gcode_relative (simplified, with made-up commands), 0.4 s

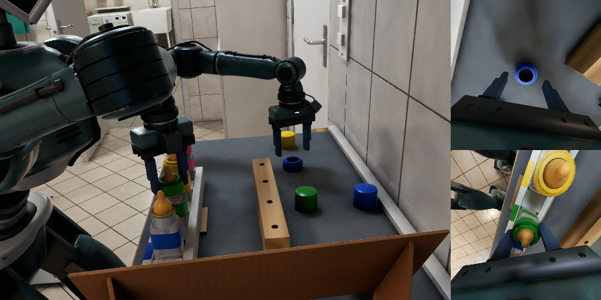R 299 -47 142, 0 0 -100, 82 58 0, 52. L 584 239 71, 1 0 -100, -95 -32 0, 71. Base. Camera 434 -766 509, -3 92 -39, 100 -1 -8

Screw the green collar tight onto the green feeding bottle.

T1 G91 G1 X0.4 Y-0.5 Z-0.1 A0.0 B0.0 C31.6 S61.8
